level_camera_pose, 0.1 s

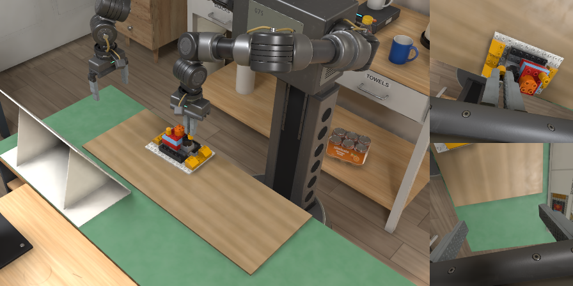R -301 982 1361, 0 100 0, -63 0 -77, 110. L -45 1026 1214, 0 100 0, -85 0 53, 8. Base. Camera 1172, 2 66 75, 100 -3 0
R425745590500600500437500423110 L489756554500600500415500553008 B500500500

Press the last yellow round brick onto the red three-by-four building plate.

R425746590500600500437500423110 L483754567500600500414500551000
